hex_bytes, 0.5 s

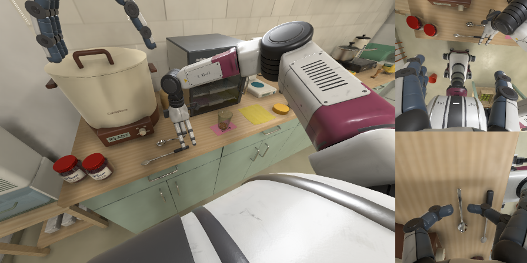R -78 426 436, 2 100 -4, 42 -4 -90, 23, tips 0 -23 129, 23 103 129, 0 18 131, -23 103 129. L -162 51 277, 0 100 0, 91 0 42, 126, tips 0 76 145, 23 -74 147, 0 -74 147, -23 -74 147. Camera 468, 0 70 72, 100 0 0

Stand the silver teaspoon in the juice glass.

7F67ED94E800800800D6F8008097F18008028078008007FC8007F97FE800800800800800800000800800800800800800800800800800800800
